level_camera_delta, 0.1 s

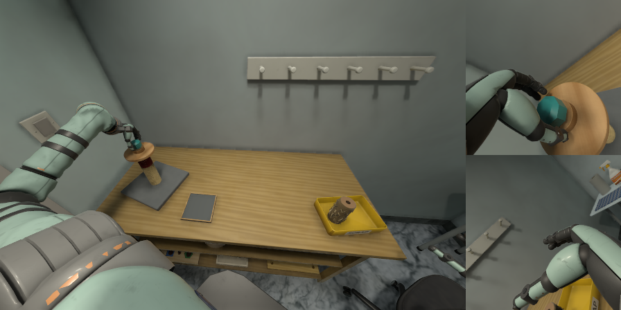R 456 370 117, -23 -11 97, 97 4 24, 81, tips 13 -10 103, 18 89 104, 3 90 105. L -425 396 528, 0 100 0, 12 0 -99, 60, tips 13 -3 104, 18 -75 105, 3 -75 105. Base. Head 33 40. Camera 678, -1 67 74, 100 2 0

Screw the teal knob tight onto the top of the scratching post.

R500499500 L500500500500500500497t500497500i500502500m500502500 B500500500 E500500
